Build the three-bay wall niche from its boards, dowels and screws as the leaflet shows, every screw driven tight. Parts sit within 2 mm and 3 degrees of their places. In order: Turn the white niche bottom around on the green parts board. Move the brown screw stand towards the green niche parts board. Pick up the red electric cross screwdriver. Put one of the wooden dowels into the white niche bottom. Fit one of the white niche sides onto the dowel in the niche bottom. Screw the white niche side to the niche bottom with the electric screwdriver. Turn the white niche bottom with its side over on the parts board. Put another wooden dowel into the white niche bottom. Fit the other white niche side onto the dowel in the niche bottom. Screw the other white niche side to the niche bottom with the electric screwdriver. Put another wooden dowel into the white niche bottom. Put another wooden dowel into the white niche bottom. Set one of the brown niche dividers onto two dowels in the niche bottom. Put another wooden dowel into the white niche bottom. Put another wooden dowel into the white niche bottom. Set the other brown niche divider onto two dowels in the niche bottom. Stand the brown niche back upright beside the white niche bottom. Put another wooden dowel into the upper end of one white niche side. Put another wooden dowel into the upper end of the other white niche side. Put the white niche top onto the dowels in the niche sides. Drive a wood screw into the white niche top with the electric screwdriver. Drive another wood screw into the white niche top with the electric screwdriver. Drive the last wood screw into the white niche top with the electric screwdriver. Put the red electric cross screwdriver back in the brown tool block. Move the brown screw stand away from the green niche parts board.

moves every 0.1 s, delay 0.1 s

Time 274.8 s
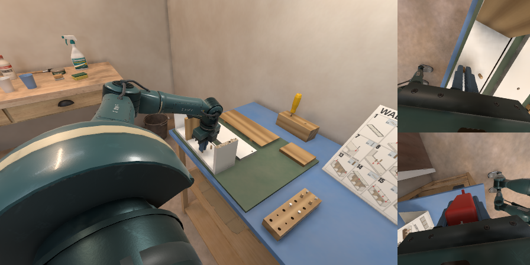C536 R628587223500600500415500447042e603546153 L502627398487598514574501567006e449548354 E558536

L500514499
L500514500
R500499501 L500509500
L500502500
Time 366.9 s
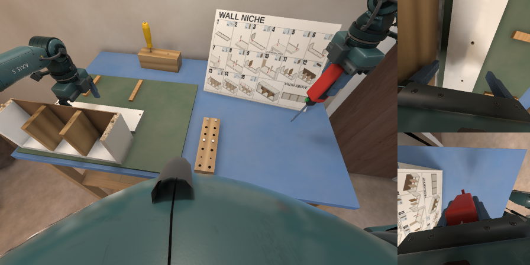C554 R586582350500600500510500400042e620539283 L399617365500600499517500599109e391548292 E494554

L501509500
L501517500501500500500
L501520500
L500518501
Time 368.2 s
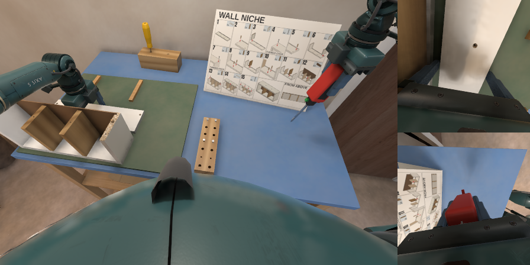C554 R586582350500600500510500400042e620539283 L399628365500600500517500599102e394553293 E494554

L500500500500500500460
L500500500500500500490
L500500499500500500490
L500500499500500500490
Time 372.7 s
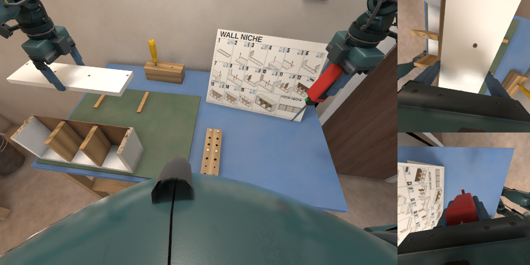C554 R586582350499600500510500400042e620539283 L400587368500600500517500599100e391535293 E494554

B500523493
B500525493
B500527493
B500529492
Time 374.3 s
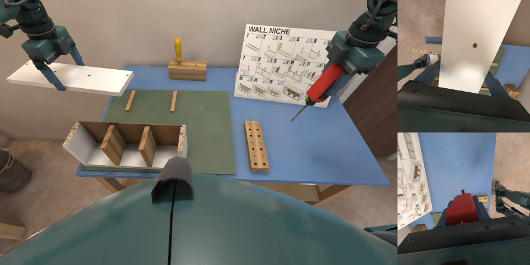C554 R586582350500600500510500400042e620539283 L400587368500600500517500599100e392535293 E494554

B500540489
B500539489
B500538488
B500537489
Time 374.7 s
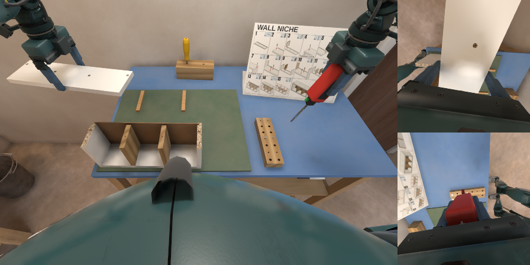C554 R586582350500600500510500400042e618539283 L400587368500600500517500599100e390535294 E494554

B500537489
B500536490
B500534490
B499532491
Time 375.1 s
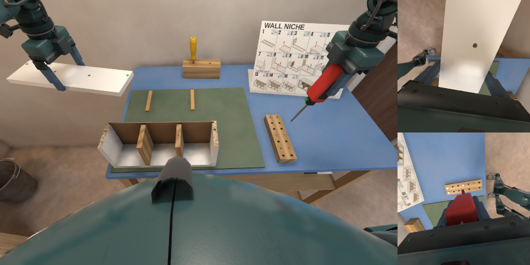C554 R586582350500600500510500400042e619539283 L400587368500600500517500599100e390535294 E494554

R501499499 B499530491
B500528492
B500526492
B500524493
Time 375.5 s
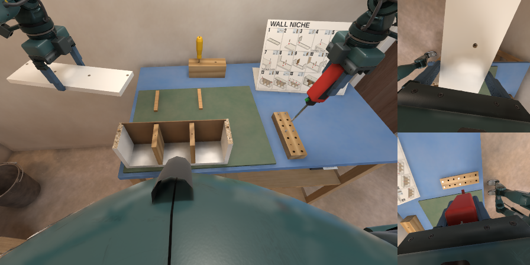C554 R586582350500600500510500400042e620539284 L400587368500600500517500599100e392535294 E494554

B500522494
B500519495
B499517495
B499514495
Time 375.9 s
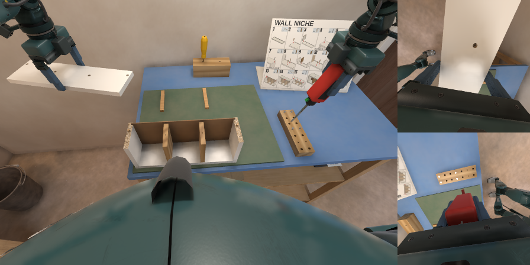C554 R586582350500600500510500400042e620539283 L400587368500600500517500599100e391535293 E494554

B500512496
B500509498
B500506499
B500503499
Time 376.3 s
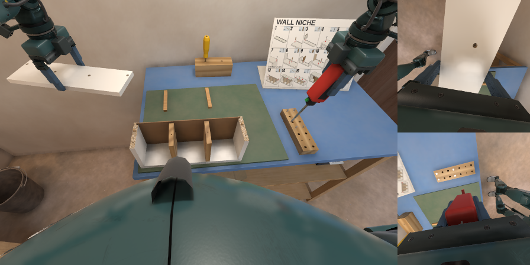C554 R586582350500600500510500400042e620539283 L400587368500600500517500599100e392535293 E494554

hold
hold
hold
hold
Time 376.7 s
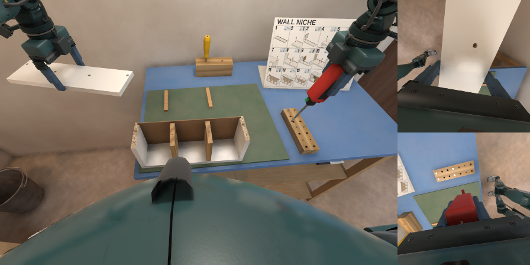C554 R586582350500600500510500400042e620539283 L400587368500600500517500599100e392535293 E494554

L504493498500508500500
L509488496500518500500
L518487493500526500500
L527489490500531500500
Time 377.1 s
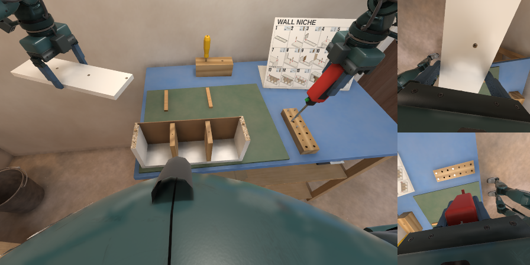C554 R586582350500600500510500400042e620539283 L403584367500600500535500594100e391534293 E494554

L534492488500533500500
L538494487500534500500
L541496486499534500500
L542498485499534499500
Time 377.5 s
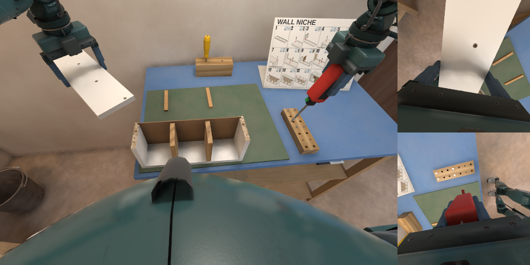C554 R586582350500600500510500400042e620539283 L418581362500600501576500565100e390533292 E494554

L543500484500534499500
L544502484500533500500
L545503484500533500500
L545504484499534500500
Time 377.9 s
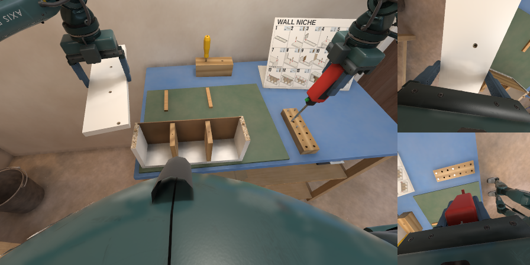C554 R586582350500600500510500400042e620539283 L437582356500600501598500519100e392533294 E494554

L545505484499534500500
L545507484500534500500
L545508484500534499500
L544509484500533499500
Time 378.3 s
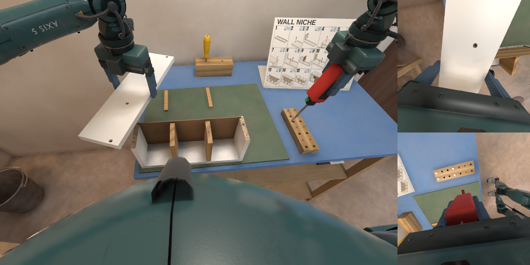C554 R586582350500600500510500400042e620539283 L456585348500600500595500467100e399535298 E494554

L544511485500533500500
L543512485500534500500
L541514486500534500500
L539517486500534500500
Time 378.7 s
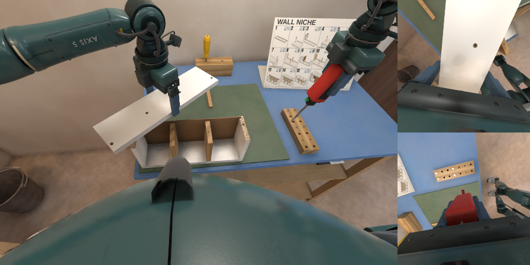C554 R586582350500600500510500400042e620539283 L475590342500600500566500425100e408537303 E494554

L536520487500534500500
L531522489500532499500
L521524492499527499500
L512522496500521500500
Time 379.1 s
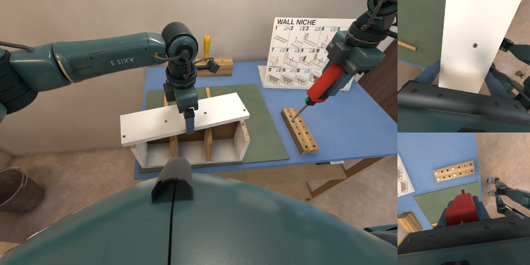C554 R586582350500600500510500400042e620539283 L490601336500600500518500402100e420543307 E494554

L505512498500512500500
L501503499
hold
hold
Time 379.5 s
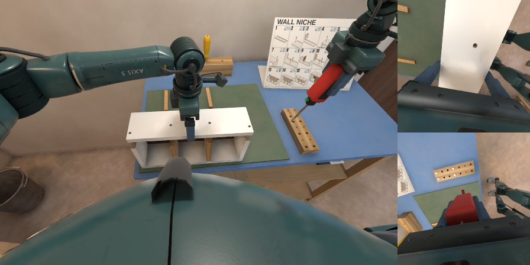C554 R586582350500600500510500400042e620539283 L491605336500600500508500400100e422545307 E494554

L500503499
L500507498
L500509498501500499500
L500507498
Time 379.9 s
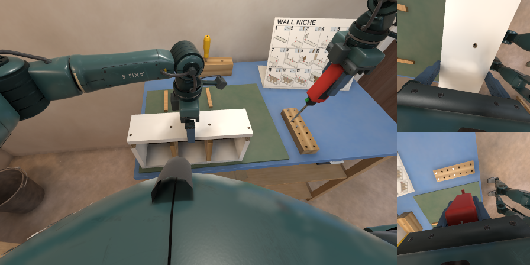C554 R586582350500600500510500400042e620539283 L492607336500600500508500400100e422546307 E494554

L499505498
L499503499
L500503500
L500505500
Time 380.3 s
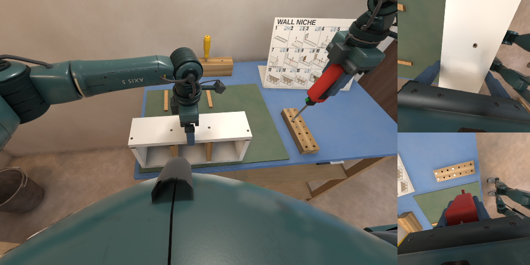C554 R586582350500600500510500400042e620539283 L491610335501600501508501400100e421547307 E494554

L500508500
L500511499
L500515499
L500519499
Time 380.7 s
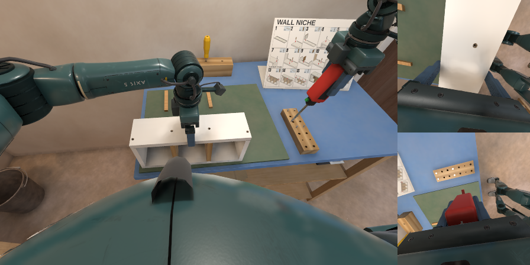C554 R586582350500600500510500400042e620539284 L492612336501600501508501400100e422548307 E494554

L500521499
L500523499
L500521499
L499517499
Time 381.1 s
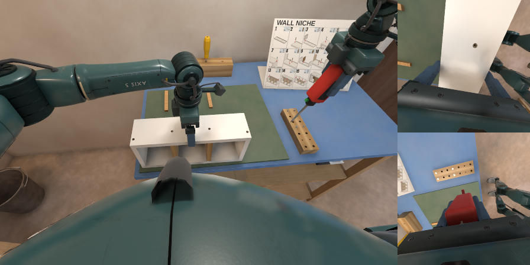C554 R586582350500600500510500400042e620539284 L492612336501600501508501400100e422549308 E494554

L499510499
L499502499
L500500499
hold
